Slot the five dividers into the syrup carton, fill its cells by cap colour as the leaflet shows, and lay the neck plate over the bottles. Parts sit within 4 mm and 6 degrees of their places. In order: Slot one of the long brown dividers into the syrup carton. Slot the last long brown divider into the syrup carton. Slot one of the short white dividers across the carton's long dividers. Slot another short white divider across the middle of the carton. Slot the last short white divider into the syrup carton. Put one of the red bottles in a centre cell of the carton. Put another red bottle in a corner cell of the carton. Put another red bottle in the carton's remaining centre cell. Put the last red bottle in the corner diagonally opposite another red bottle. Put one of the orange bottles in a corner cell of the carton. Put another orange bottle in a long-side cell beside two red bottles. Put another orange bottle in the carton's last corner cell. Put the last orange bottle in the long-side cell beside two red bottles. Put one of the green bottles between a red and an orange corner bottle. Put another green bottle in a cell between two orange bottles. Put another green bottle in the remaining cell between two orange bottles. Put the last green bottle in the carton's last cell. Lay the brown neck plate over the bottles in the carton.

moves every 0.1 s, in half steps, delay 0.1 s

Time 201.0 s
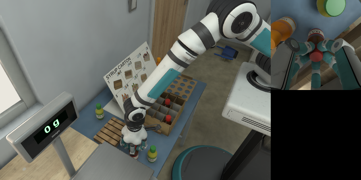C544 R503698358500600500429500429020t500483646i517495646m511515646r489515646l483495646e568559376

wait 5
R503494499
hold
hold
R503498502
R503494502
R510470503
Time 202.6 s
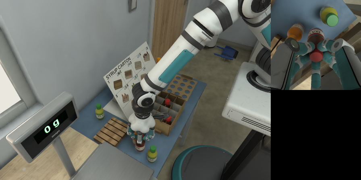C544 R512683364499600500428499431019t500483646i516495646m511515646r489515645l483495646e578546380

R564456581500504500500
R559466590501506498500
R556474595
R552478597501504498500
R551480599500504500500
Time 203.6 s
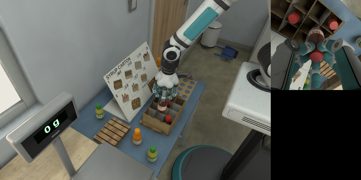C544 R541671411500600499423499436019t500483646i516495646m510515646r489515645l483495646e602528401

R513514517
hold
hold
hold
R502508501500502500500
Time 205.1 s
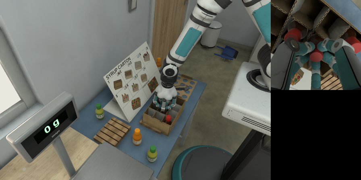C544 R543696415500600500422500437019t500483646i516495646m510515646r489515645l483495646e585539407

Rt500499500i501500500m500500501r500500501l499500500
Rm500501500r500501500
Rm500500499r500500499
R502500501t500500499i500500499m500500499r500500499l500500499
Rt500499499i501500499m501501499r499501499l499500499
hold
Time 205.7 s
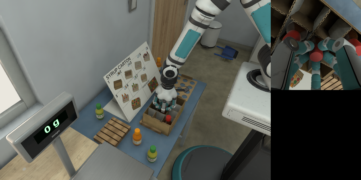C544 R543697415500600500422500437024t500481646i519494646m512517646r488517646l481494646e583541407

Rt500499500i501499500
hold
Rr501499500
Rt500499501m500500501r500500501l499499501
Rt500498501i501500501
R503494499
R503474499
R502450504i501500500
R496432519m501500500l499500500
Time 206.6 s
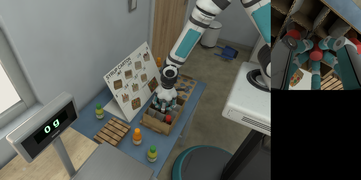C544 R543695415500600500422500437028t500478647i521493647m513518646r487518646l479493646e584540406

R486424536501504503500t500498500i502499500m501501500r499502500l498499500
R475426559m502502500
R466434578502504501500m501502500
R461442591502504501500r499501500
R461446595
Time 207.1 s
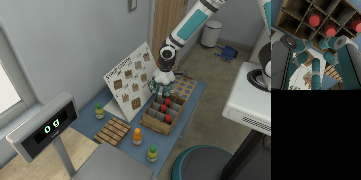C544 R537677426498600501421499439031t500476647i523493647m514519646r486519646l478493646e596532409

R461450595501502503500
R461454595502502504500
R462458598503502502500
R462458598502502501500
R463460599502502501500
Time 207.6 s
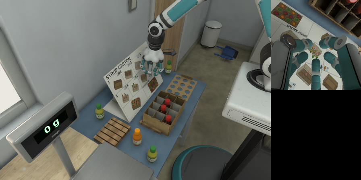C544 R526664452497600502419498441032t500476647i523492647m514520647r486520646l477492646e596534417

R462460601
R464464602502502501500
R464466602502502504500
R466470603502502504500
R467472604
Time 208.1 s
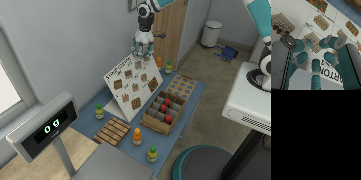C544 R515654479496600502418498442032t500476647i523492647m514520647r486520646l477492646e591541428

R468478606502502501500
R472484608
R476500609501502503500
R479518604502502504500
R486546591
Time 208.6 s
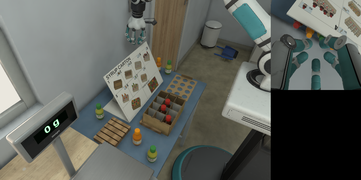C544 R506650507495600503418497443032t500476647i523492647m514520647r486520646l477492646e584558442

R493570575503502502500
R502592552
R506602534502502504500
R506608517
R504606509501502503500
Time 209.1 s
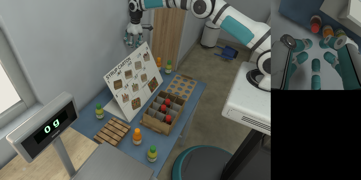C544 R504670525494600504417497445032t500476647i523492647m514520647r486520646l477492646e579580454

R502588504502502501500
R502564501
R502532497
hold
hold
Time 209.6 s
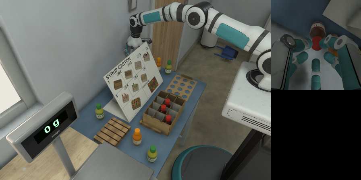C544 R504691526493600504416496445032t500476647i523492647m514520647r486520646l477492646e577592457

R503498499
hold
R503500499
R504506498
R504516498
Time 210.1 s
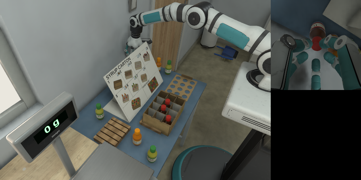C544 R504691527493600505416496445032t500476647i523492647m514520647r486520646l477492646e577592457

R504522498
R501522498
R501520498
R503520499
R503512499
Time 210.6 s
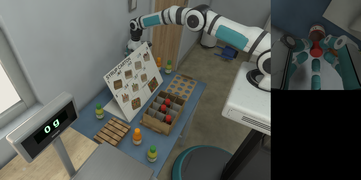C544 R504696526493600504416496445032t500476647i523492647m514520647r486520646l477492646e576596457

hold
hold
Rt500502500i498501500m499499500r501499500l501500500
Rt500505500i495502500m497496500r503496500l504501500
Rt500505500
Rt500505500i495502500m497496500r503496500l504502500
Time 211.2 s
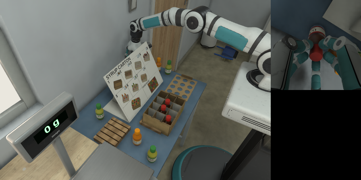C544 R504698526493600505416496445027t500479647i520493647m513518647r487518647l479493646e576597457

Rt500505500i494502500m497496500r503496500l504502500
Rt500500499i499500500m500499500r500500499l504502501
Rt500505497i493502496m496494496r504494496l505502497
Rt500513492i481506488m489484488r511484489l517505489
Rt500521488i471509479m482475480r518476481l527509480
Rt500523486i469510476m481474478r519474478l529509478
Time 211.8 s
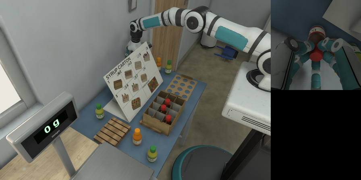C544 R504698526493600504416496445021t500482646i517494647m511515646r489516646l482494646e576597457

Rt500520488i472509480m483477482r517477482l526508482
Rt500515492i478508486m487482487r513482487l520507487
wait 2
Rt500516491
hold
R502496497
hold
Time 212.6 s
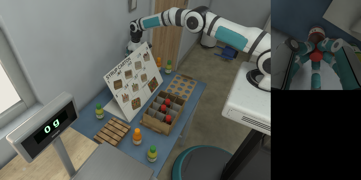C544 R504698526493600505416496445020t500483646i517495646m511515646r489515646l483494646e576597457

hold
hold
R503466499
R504434500
R506402501t500517490i476508484m486480485r514481486l522507485
R509390501t500519488i473509481m484478482r516478483l525507482
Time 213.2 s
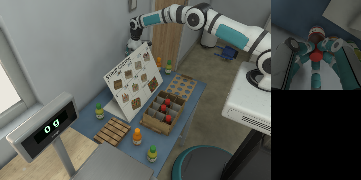C544 R504692526493600505416496445020t500483646i517495646m511515646r489515646l483494646e577592457

R510380503t500521487i471510479m482476480r518476481l528508480
R513382505500502500500t500522486i469510477m482475478r518475479l529509478
R516384505l529509479
R518382501500504500500
R522382499
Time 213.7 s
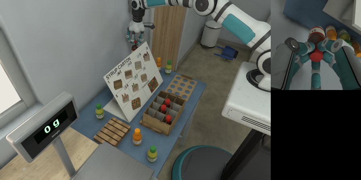C544 R506662527492600505416496446019t500483646i516495646m511515646r489515646l483494646e581575454

R526384492498504499500
R531390479498508499500
R533398464500510500500
R537420441500512500500
R539448421498512499500
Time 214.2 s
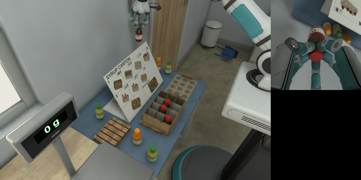C544 R513633524493600505413496452019t500483646i516495646m510515646r489515646l483494646e589557447

R539480405498514499500
R537504397498514499500
R536524394500512500500
R534536397500512500500
R532546401498512499500
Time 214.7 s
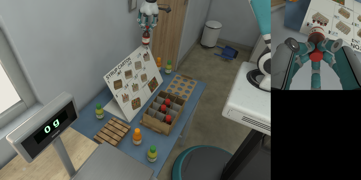C544 R523629499493600506407496462019t500483646i516495646m510515646r489515646l483494646e600537430

R533552404498512499500
R534556406498510499500
R534558409500510500500
R535562412500510500500
R537564413498508499500
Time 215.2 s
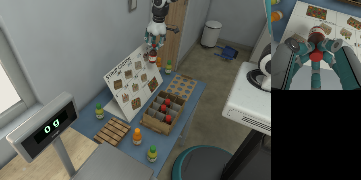C544 R531644473494600507404496472019t500483646i516495646m510515646r489515646l483494646e607529418

R538568415498508499500
R538570418500508500500
R538572423499508502500
R537572429499508502500
R531564446498508499500
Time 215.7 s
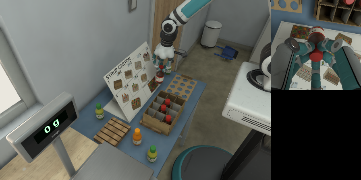C544 R541663451495600508402496480019t500483646i516495646m510515646r489515646l483494646e607528413

R523548465
R512524484499502502500
R507506495
hold
hold
